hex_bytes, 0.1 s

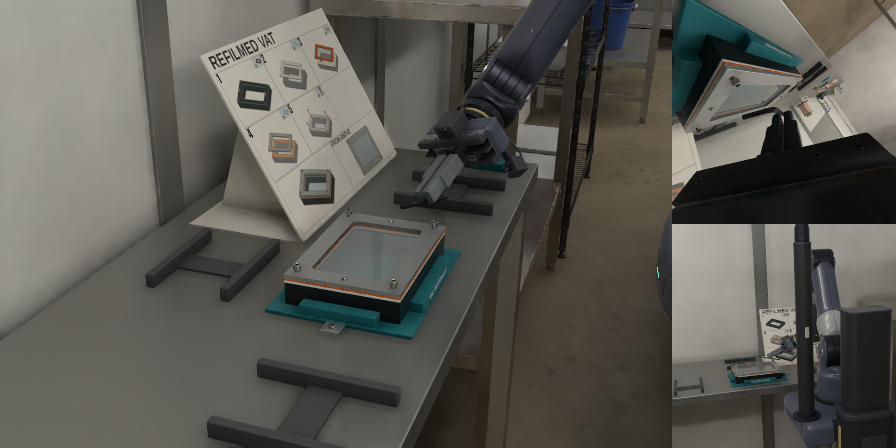R 117 407 1024, -55 44 -71, 66 -30 -69, 5. Base. Camera 1382, 0 40 91, 100 1 0

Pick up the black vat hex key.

7AD8558736C199474FFED800800800
